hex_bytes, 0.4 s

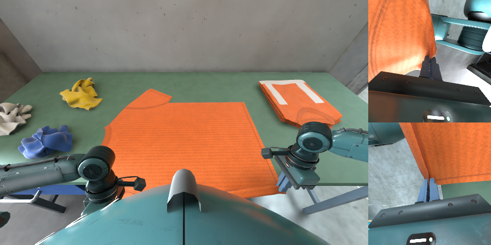R 318 486 157, 1 97 -25, 1 25 97, 4. L -194 481 45, 0 86 -50, 0 -50 -86, 3. Base. Head 0 48. Camera 1312, 0 74 67, 100 0 0

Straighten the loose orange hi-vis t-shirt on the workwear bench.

7FA74382F82980D7FFFFF8028A585C7988037FFFEB800800800800800
